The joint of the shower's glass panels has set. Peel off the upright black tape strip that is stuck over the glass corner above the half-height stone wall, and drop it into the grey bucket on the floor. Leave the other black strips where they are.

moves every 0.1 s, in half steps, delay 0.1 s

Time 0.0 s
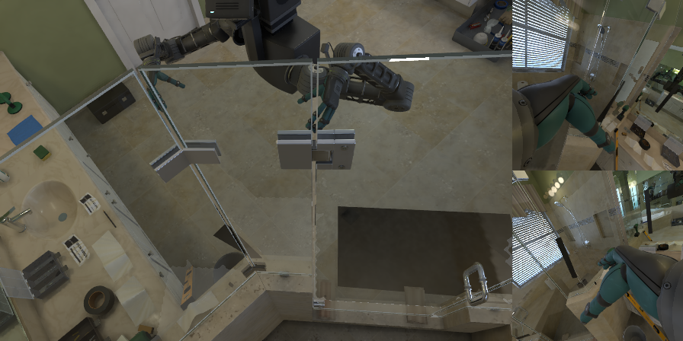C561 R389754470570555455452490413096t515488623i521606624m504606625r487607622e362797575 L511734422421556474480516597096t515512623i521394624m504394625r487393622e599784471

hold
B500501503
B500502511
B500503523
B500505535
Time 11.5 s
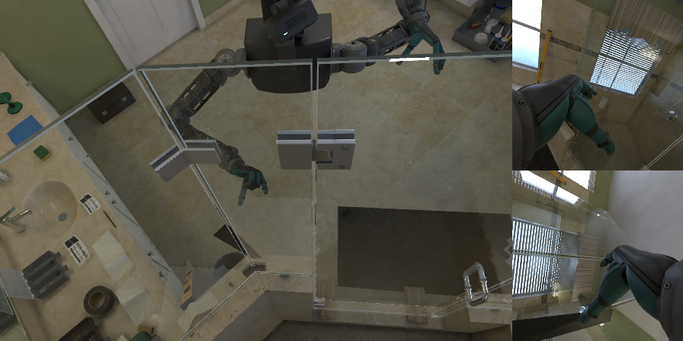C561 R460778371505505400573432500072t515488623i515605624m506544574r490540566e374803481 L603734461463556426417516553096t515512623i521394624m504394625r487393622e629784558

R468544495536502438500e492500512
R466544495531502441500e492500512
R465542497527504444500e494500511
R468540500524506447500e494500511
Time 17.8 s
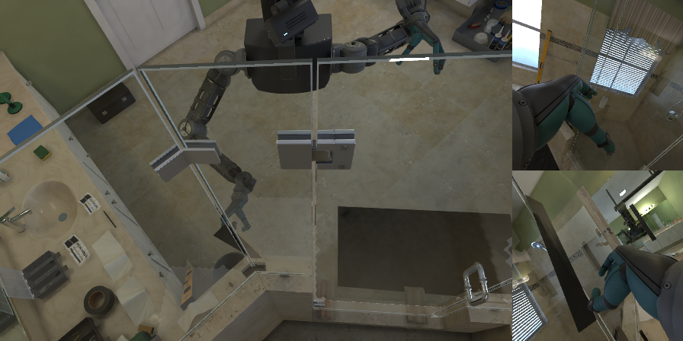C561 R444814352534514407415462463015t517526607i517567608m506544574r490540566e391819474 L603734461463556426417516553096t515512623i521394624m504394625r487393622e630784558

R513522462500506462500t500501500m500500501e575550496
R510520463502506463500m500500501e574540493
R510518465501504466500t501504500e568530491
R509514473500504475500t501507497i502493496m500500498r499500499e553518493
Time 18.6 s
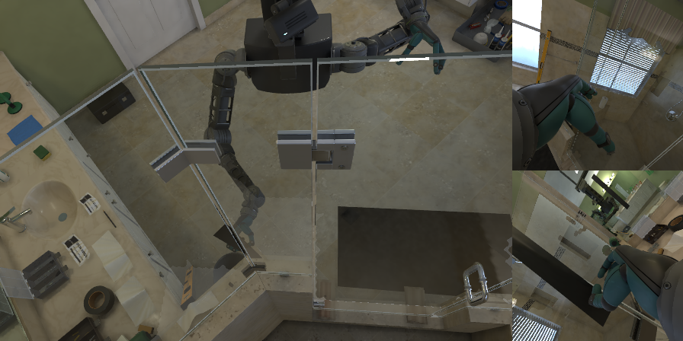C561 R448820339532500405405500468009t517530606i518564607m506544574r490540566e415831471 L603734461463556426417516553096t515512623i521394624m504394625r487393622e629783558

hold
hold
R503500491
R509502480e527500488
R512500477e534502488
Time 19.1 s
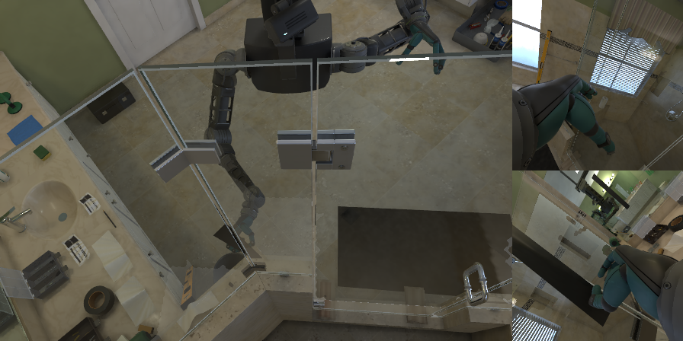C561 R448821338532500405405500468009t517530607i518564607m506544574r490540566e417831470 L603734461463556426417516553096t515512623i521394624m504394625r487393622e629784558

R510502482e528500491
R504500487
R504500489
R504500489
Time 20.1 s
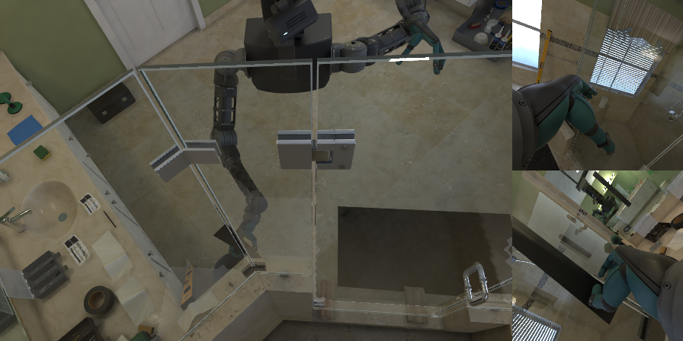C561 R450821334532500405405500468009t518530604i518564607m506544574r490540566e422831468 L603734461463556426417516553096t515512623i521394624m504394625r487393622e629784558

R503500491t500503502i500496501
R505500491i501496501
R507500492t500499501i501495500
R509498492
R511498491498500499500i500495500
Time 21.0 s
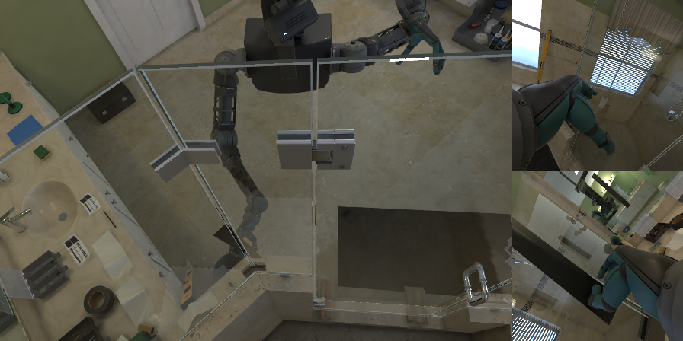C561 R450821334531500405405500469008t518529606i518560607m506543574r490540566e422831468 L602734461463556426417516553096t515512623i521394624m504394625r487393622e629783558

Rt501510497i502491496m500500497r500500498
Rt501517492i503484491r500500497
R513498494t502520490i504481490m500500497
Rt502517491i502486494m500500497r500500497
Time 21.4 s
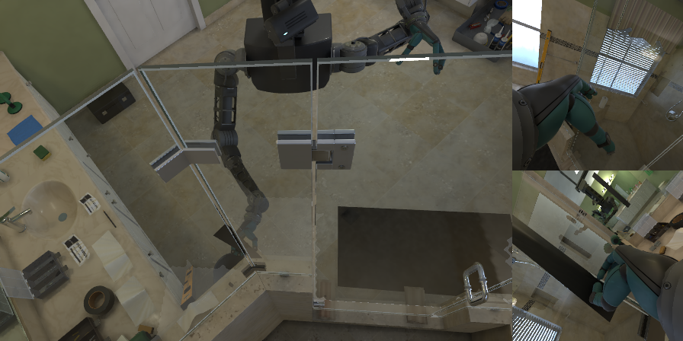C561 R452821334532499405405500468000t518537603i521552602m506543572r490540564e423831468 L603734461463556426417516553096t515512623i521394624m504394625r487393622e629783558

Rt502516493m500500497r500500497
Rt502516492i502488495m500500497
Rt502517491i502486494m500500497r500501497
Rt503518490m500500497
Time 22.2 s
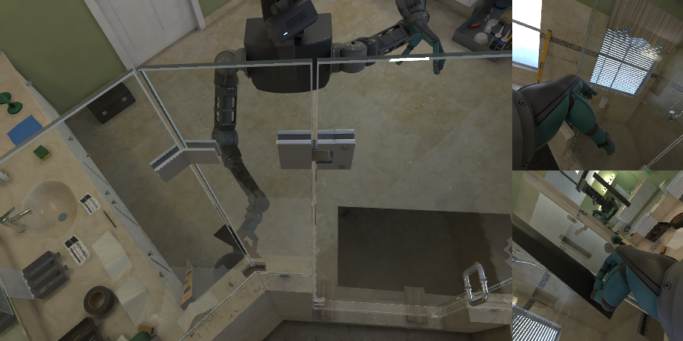C561 R452821335532499405405500468000t518539604i520551604m507544564r490542557e423831468 L603734461463556426417516553096t515512623i521394624m504394625r487393622e629783558

Rt503519488r500501499
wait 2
R502498494
R501498498
R499498502i503484491
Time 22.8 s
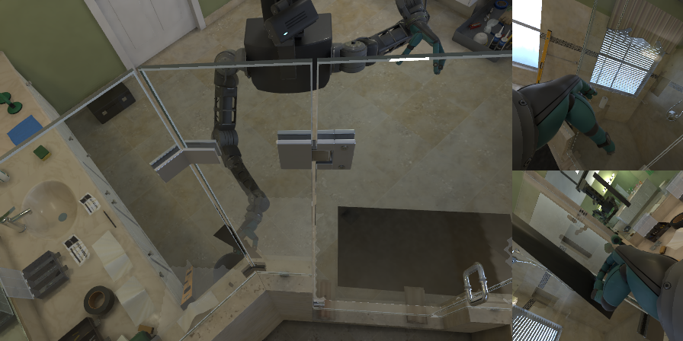C561 R452821335532500405405500468000t518539604i520551604m507545563r490543555e423831468 L603734461463556426417516553096t515512623i521394624m504394625r487393622e629784558

R499498508t503520487
R505498510i503483489
R511496512t504521486i504482488
R520494511t504521485i504481486
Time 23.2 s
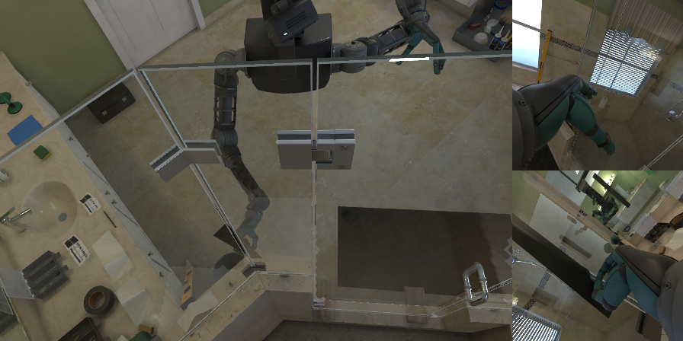C561 R452821336532500405405500468000t516539606i520551607m507545563r490543555e422832470 L603734461463556426417516553096t515512623i521394624m504394625r487393622e629783558

R524490510t505522485
R528484510i505480485
R532478511
R530472512t505522484i505479484
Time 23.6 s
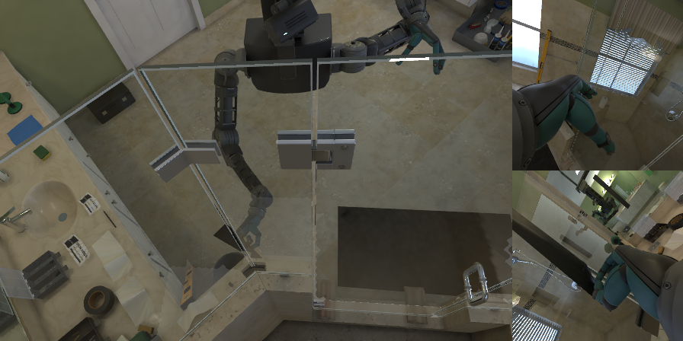C561 R456819339531500405405500469000t516540606i519552608m507545563r490543555e423833470 L603734461463556426417516553096t515512623i521394624m504394625r487393622e629783558

R525466513i505479483e502496494
R521462511t505522483i505478482e498494493
R518458510
R513452513
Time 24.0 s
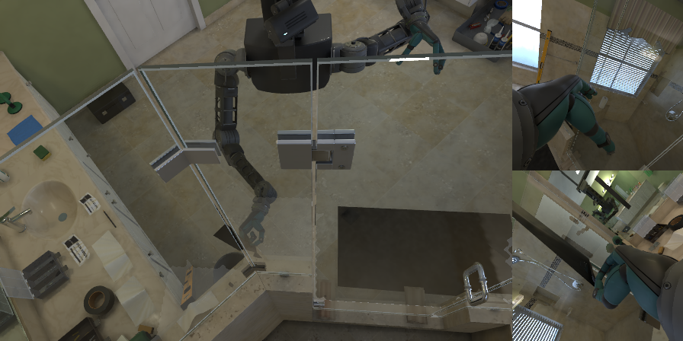C561 R460814341532500405405501468000t516541607i519552609m507545563r490543555e424833470 L603734461463556426417516553096t515512623i521394624m504394625r487393622e629784558

R506450513i506477481
R500450513i506477480
R496448513
R491454514499500502500t505522482
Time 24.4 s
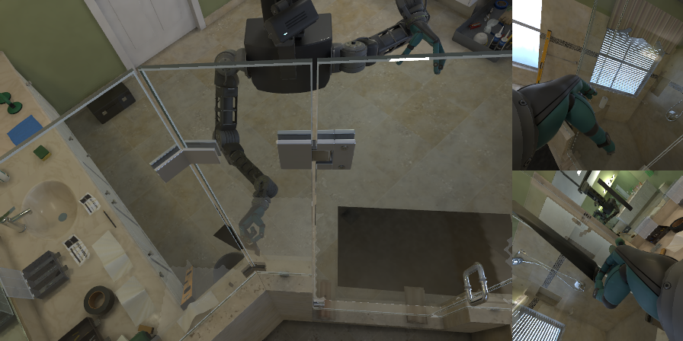C561 R461806343532500405405501468000t516541607i519552609m507545563r490543555e424833469 L603734461463556426417516553096t515512623i521394624m504394625r487393622e629783558

R489460513498500506500
R485464514497502509500
R482466517496502511500e472494501
R480468516498500512500
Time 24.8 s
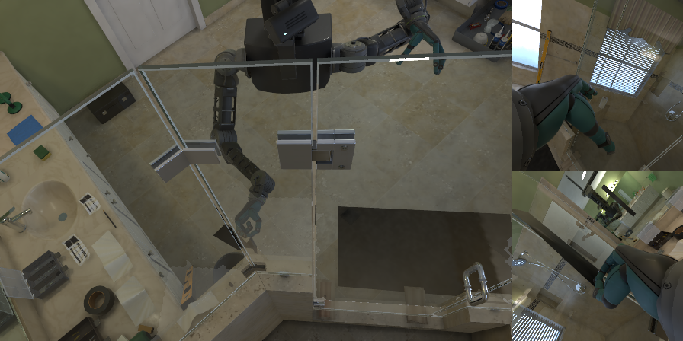C561 R458799345531501405405496469000t516541607i519552609m507545563r490543555e421832469 L603734461463556426417516553096t515512623i521394624m504394625r487393622e629783558

R480468516498500512500
R480468516496502511500
R479468518496502511500
R477470518497502514500
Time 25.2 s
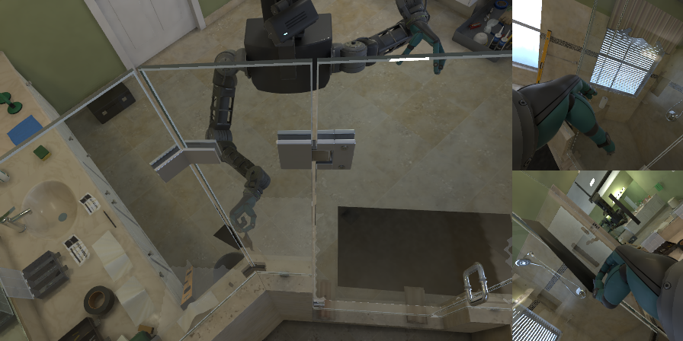C561 R453793349530502405406486470000t516541607i519552609m507545563r490543555e415831470 L603734461463556426417516553096t515512623i521394624m504394625r487393622e629783558

R478474516497502514500
R480474514497500514500
R482472515499500516500
R486480510
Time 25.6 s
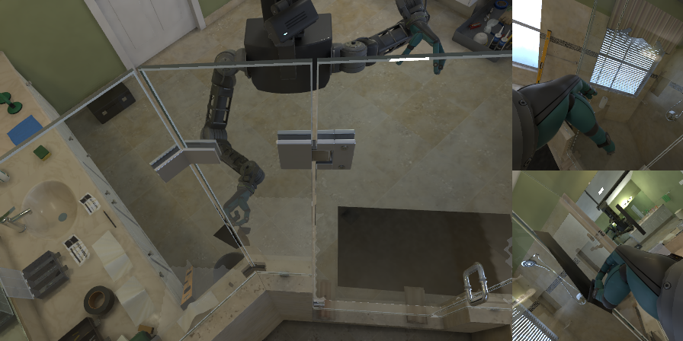C561 R449788352529504404407477471000t516541607i519552609m507545563r490543555e411830471 L603734461463556426417516553096t515512623i521394624m504394625r487393622e629784558

R495492503499500504500
hold
hold
hold
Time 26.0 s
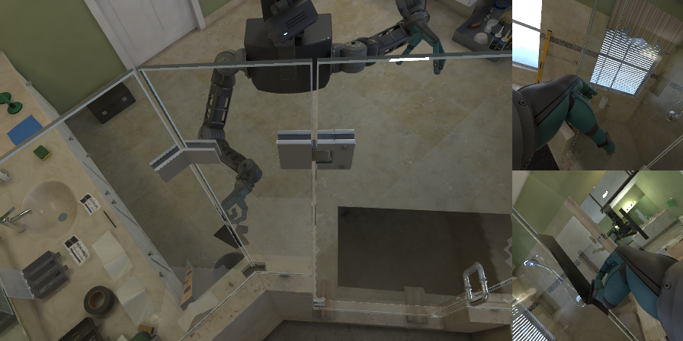C561 R448786352529505404408474471000t516541607i519552609m507545563r490543555e408829472 L603734461463556426417516553096t515512623i521394624m504394625r487393622e629784558

hold
hold
hold
hold
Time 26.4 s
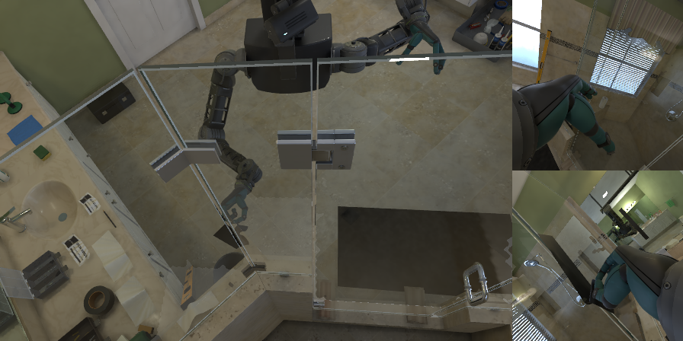C561 R448786352529505404408474471000t516541607i519552609m507545563r490543555e408829472 L603734461463556426417516553096t515512623i521394624m504394625r487393622e629784558

hold
hold
hold
hold
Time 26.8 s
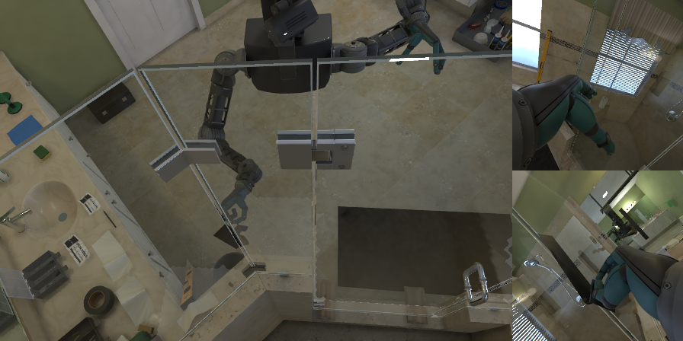C561 R448786352529505404408474471000t516541607i519552609m507545563r490543555e408829472 L603734461463556426417516553096t515512623i521394624m504394625r487393622e629784558

hold
hold
hold
hold
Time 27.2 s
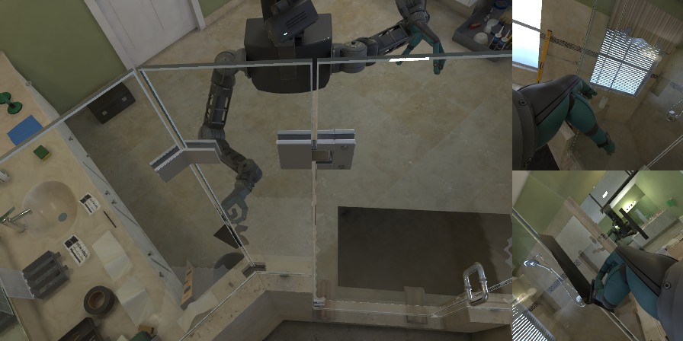C561 R448786352529505404408474471000t516541607i519552609m507545563r490543555e408829472 L603734461463556426417516553096t515512623i521394624m504394625r487393622e629784558

hold
hold
hold
hold
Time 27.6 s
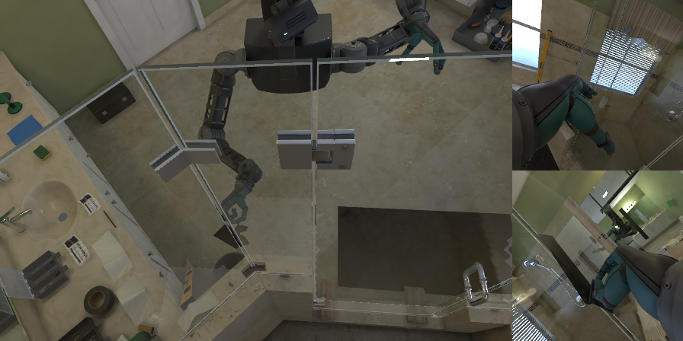C561 R448786352529505404408474471000t516541607i519552609m507545563r490543555e408829472 L603734461463556426417516553096t515512623i521394624m504394625r487393622e629784558

hold
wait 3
R491486508501502509500e481490500
R482470515500502519500e468484502
R477462518499502521500e463482504
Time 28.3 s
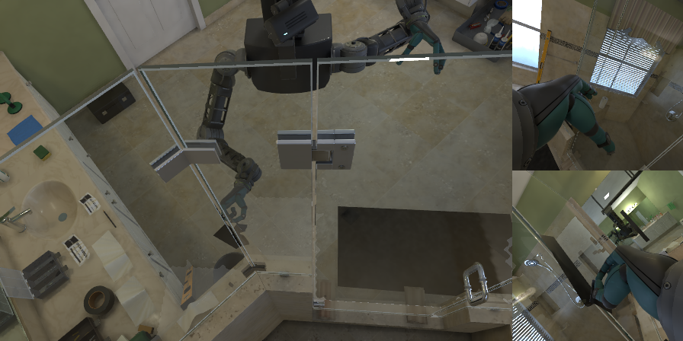C561 R447784354528506404409469472000t516541607i519552609m507545563r490543555e407828471 L603734461463556426417516553096t515512623i521394624m504394625r487393622e629784558

R479466518499502521500
R479466518497500520500
R480466516497500520500
R478464516499502521500
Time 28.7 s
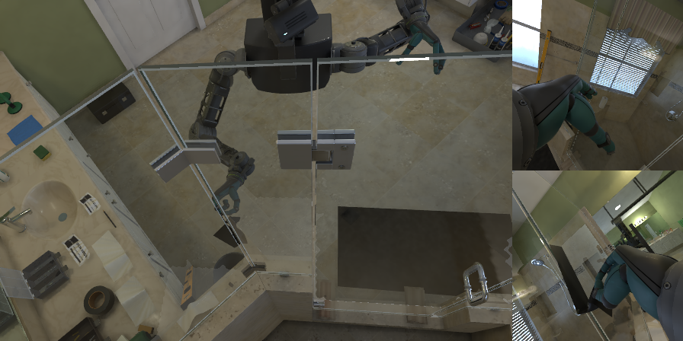C561 R442777357526509404415455473000t517541607i519552609m507545563r490543555e399825473 L603734461463556426417516553096t515512623i521394624m504394625r487393622e629784558

R478464516499502521500
R479466518497502520500
R479466518497502520500e463474509
R480464516499500521500
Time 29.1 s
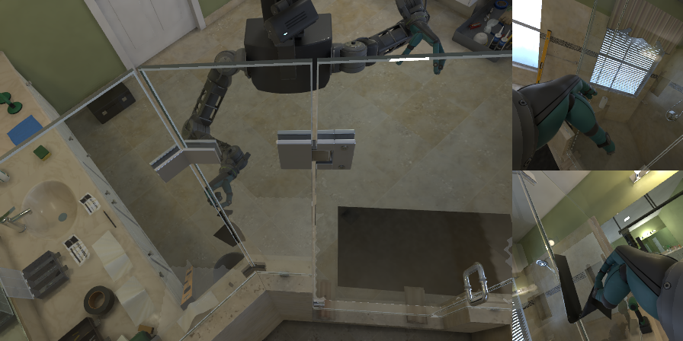C561 R437768362522512403423441475000t517541607i519552609m507545563r490543555e391819474 L603734461463556426417516553096t515512623i521394624m504394625r487393622e629784558

R480466516499500521500
R479466518499502521500
R479466518499502521500
R480464516497500520500
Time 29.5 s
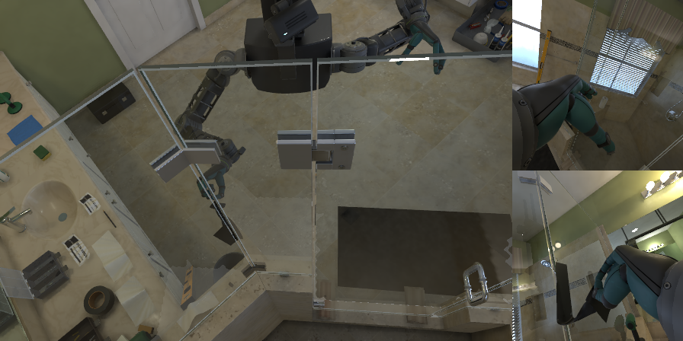C561 R432761366519515403433429476000t517541607i519552609m507545563r490543555e384813477 L603734461463556426417516553096t515512623i521394624m504394625r487393622e629784558

R480466516497500520500
R479466518500502519500e466466514
R477466518500502519500
R475468519501502517500
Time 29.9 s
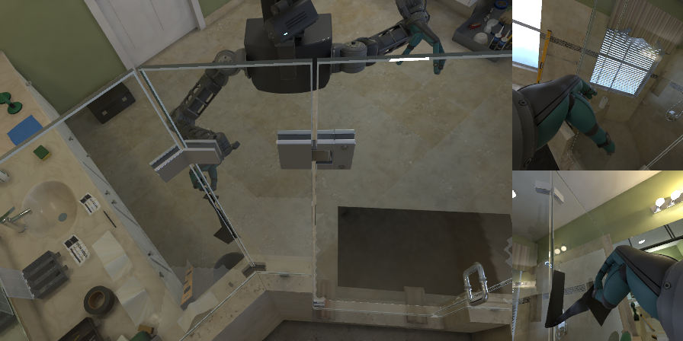C561 R428754369516517403443421477000t517541607i519552609m507545563r490543555e378809479 L603734461463556426417516553096t515512623i521394624m504394625r487393622e629784558

R473468523501504515500
R471468522501504515500
R471468522501504515500
R471468522502504513500
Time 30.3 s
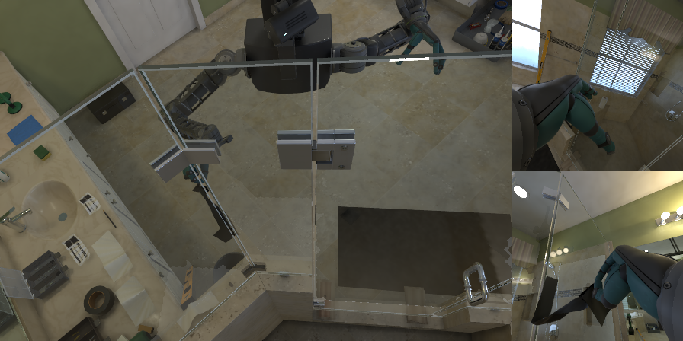C561 R421747374510520403453415478000t517541607i519552609m507545563r490543555e371801485 L603734461463556426417516553096t515512623i521394624m504394625r487393622e629784558

R473468523502504513500
R471470522502504513500
R471468524502504513500e476460528
R471468522501504515500
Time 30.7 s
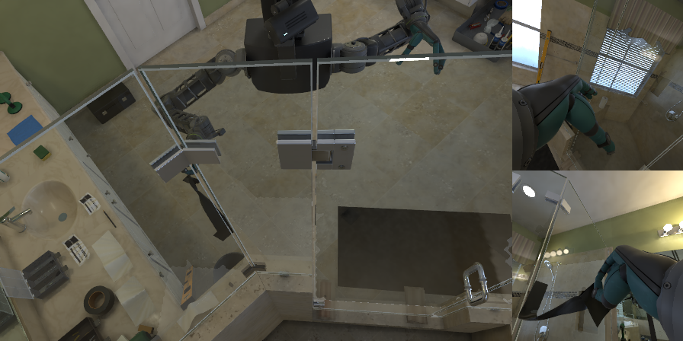C561 R415740379505522403461411478000t517541607i519552609m507545563r490543555e365793490 L603734461463556426417516553096t515512623i521394624m504394625r487393622e629784558

R471470522501504515500
R473470523502504513500
R473468523502504513500
R471468522502504513500
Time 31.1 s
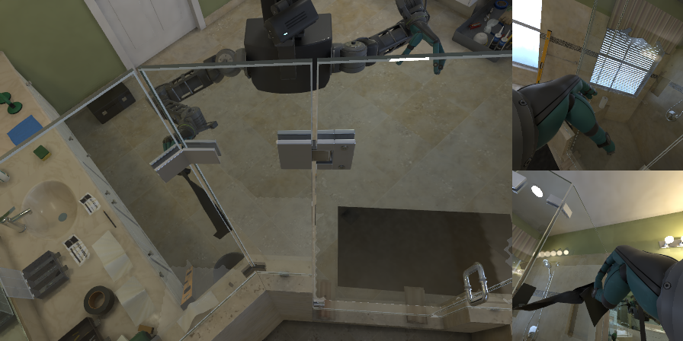C561 R410734384500523403469408478000t517541607i519552609m507545563r490543555e362788495 L603734461463556426417516553096t515512623i521394624m504394625r487393622e629784558

R471468524502504513500
R471470524502504513500
R469472523502504513500
R468476527502506511500
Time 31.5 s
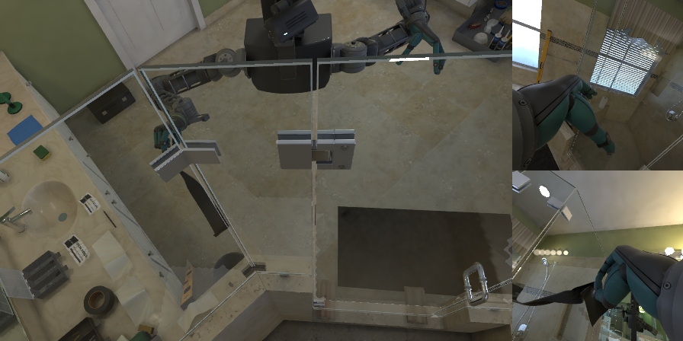C561 R402727389494525403479405477000t518541607i519552609m507545563r490543555e358780504 L603734461463556426417516553096t515512623i521394624m504394625r487393622e629784558

R464480532504508508500
R461482533504508506500
R459484533505508504500
R459484535505510504500
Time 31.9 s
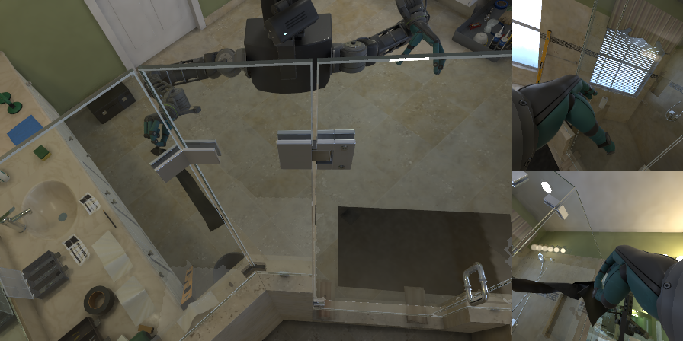C561 R393723397487527405482405475000t518541607i519552609m507545563r490543555e356773516 L603734461463556426417516553096t515512623i521394624m504394625r487393622e629784558

R459484535505510504500
R459484535505510504500
R461484533505508504500
R470488528505506504500
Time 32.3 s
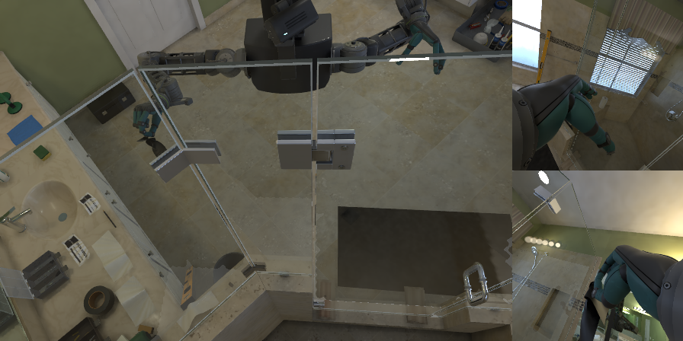C561 R385720404480530407483405473000t518541607i519552609m507545563r490543555e356767525 L603734461463556426417516553096t515512623i521394624m504394625r487393622e629784558

R478492520503504503500
R490496509
R497498503
hold
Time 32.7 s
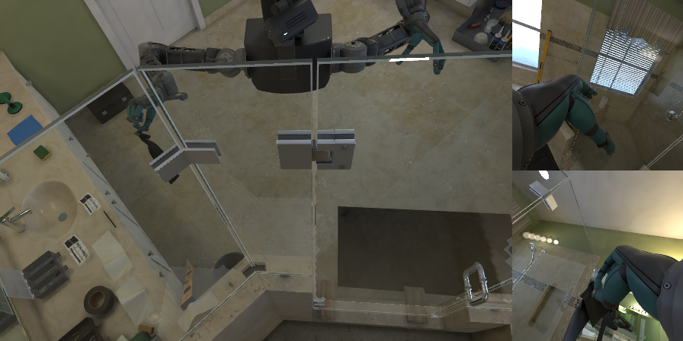C561 R382718407478531408484405472000t518541607i519552609m507545563r490543555e357762533 L603734461463556426417516553096t515512623i521394624m504394625r487393622e629784558

hold
hold
hold
hold
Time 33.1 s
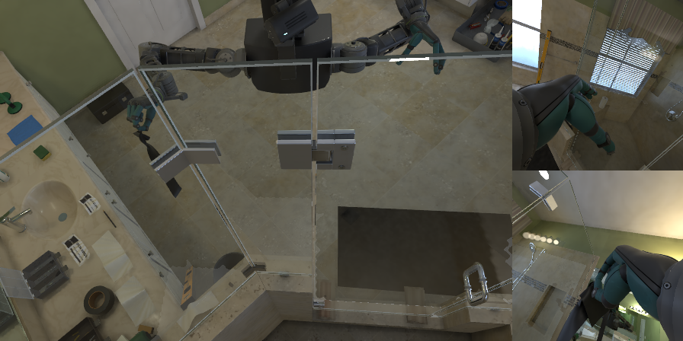C561 R381718407478531408484405472000t518541607i519552609m507545563r490543555e357762533 L603734461463556426417516553096t515512623i521394624m504394625r487393622e629784558

hold
hold
hold
hold
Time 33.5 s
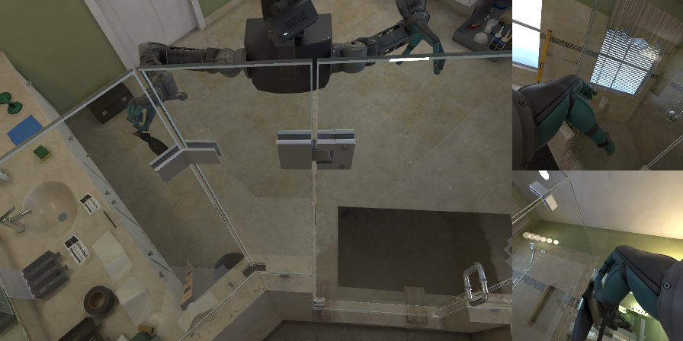C561 R381718407478531408484405472000t518541607i519552609m507545563r490543555e357762533 L603734461463556426417516553096t515512623i521394624m504394625r487393622e629784558

hold
hold
hold
hold
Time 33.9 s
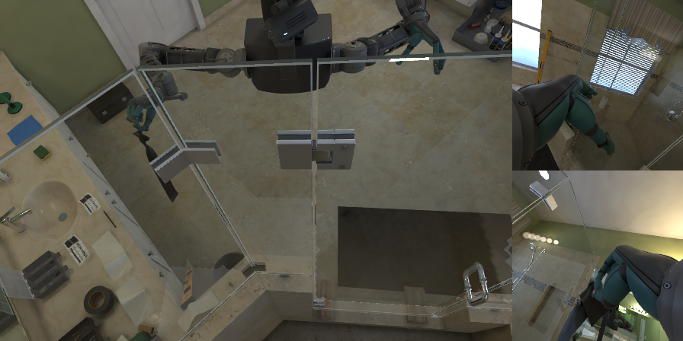C561 R381718407478531408484405472000t518541607i519552609m507545563r490543555e357762533 L603734461463556426417516553096t515512623i521394624m504394625r487393622e629784558

hold
hold
hold
hold
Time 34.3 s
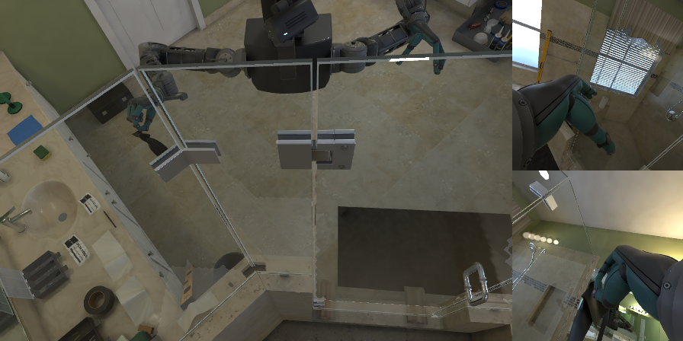C561 R381718407478531408484405472000t518541607i519552609m507545563r490543555e357762533 L603734461463556426417516553096t515512623i521394624m504394625r487393622e629784558

hold
hold
hold
hold
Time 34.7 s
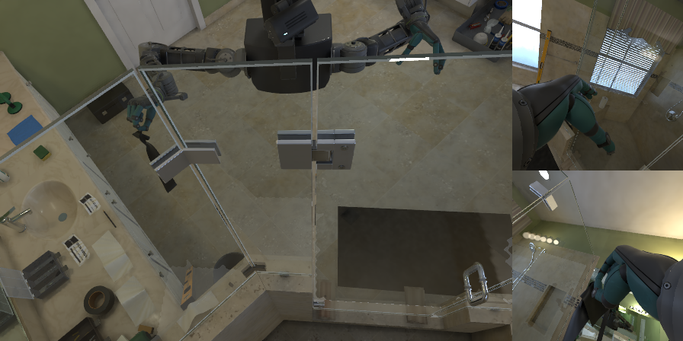C561 R381718407478531408484405472000t518541607i519552609m507545563r490543555e357762533 L603734461463556426417516553096t515512623i521394624m504394625r487393622e629784558

hold
hold
hold
hold
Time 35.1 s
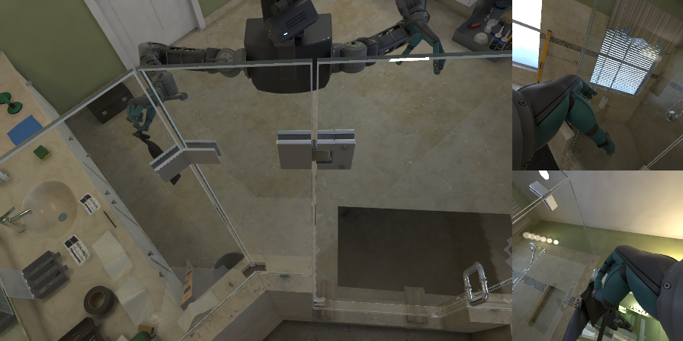C561 R381718407478531408484405472000t518541607i519552609m507545563r490543555e357762533 L603734461463556426417516553096t515512623i521394624m504394625r487393622e629784558

hold
hold
hold
hold
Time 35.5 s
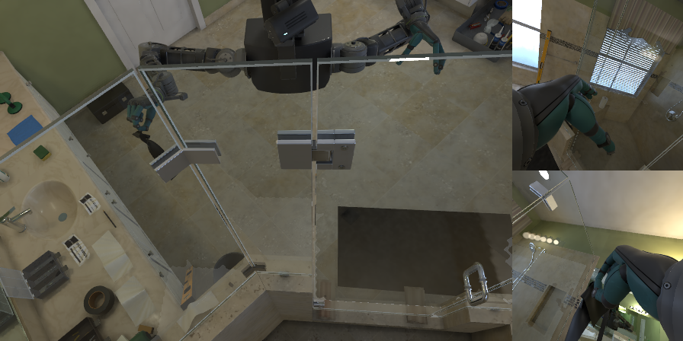C561 R381718407478531408484405472000t518541607i519552609m507545563r490543555e357762533 L603734461463556426417516553096t515512623i521394624m504394625r487393622e629784558

hold
hold
hold
hold
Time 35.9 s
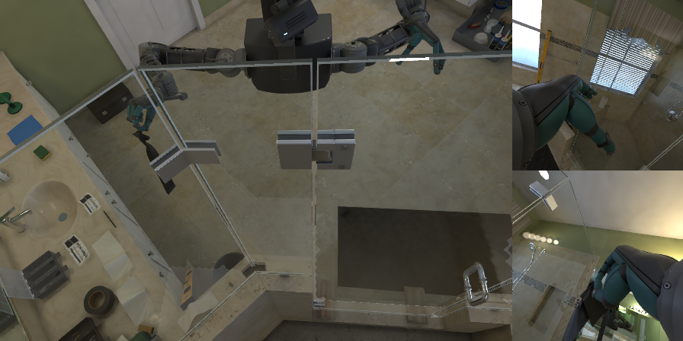C561 R381718407478531408484405472000t518541607i519552609m507545563r490543555e357762533 L603734461463556426417516553096t515512623i521394624m504394625r487393622e629784558

hold
hold
hold
hold
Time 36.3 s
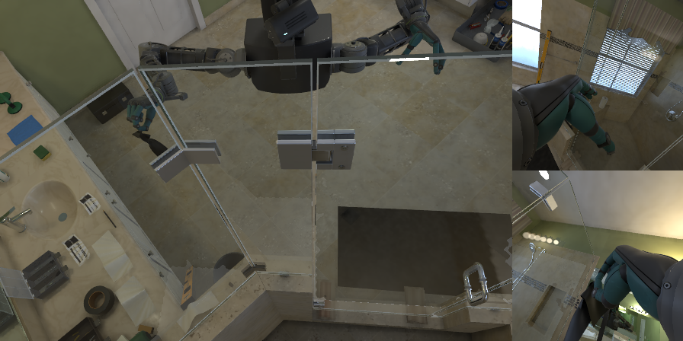C561 R381718407478531408484405472000t518541607i519552609m507545563r490543555e357762533 L603734461463556426417516553096t515512623i521394624m504394625r487393622e629784558

hold
hold
hold
hold
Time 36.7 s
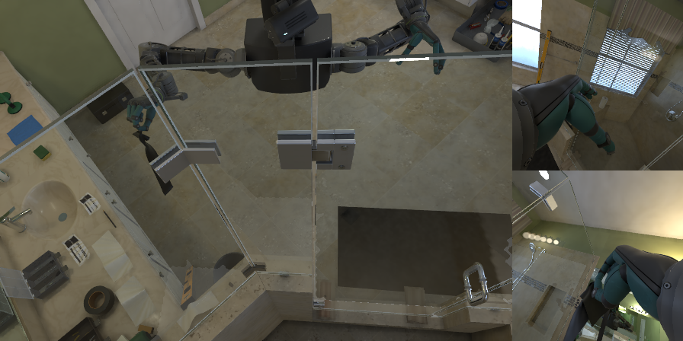C561 R381718407478531408484405472000t518541607i519552609m507545563r490543555e357762533 L603734461463556426417516553096t515512623i521394624m504394625r487393622e629784558

hold
hold
hold
hold
